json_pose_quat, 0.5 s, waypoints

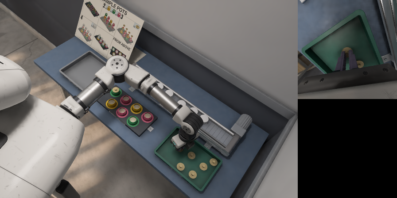R 510 -441 25, 0 1 -100, 83 -56 -1, 10. Base. Camera 39 -418 1004, 54 18 -82, 42 -91 8
{"arm": {"position": [0.510, -0.441, 0.025], "rotation": [0.004, -0.882, -0.471, 0.000], "gripper": 0.010}, "base": [0.000, 0.000, 0.000]}

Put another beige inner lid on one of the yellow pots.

{"arm": {"position": [0.512, -0.427, 0.071], "gripper": 0.000}}
